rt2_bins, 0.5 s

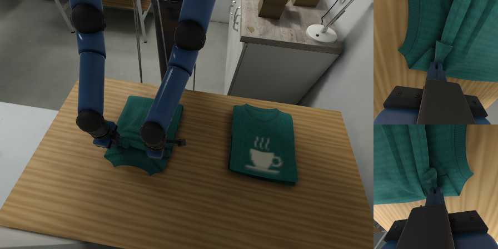R 553 -86 39, -13 0 -99, 99 0 -13, 4. L 557 114 39, -13 -1 -99, -99 -1 13, 5. Base. Camera 840 251 787, -50 -7 -86, -19 98 3

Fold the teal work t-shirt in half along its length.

0 128 128 128 128 130 128 207 128 128 128 129 130 128 215 128 128 128
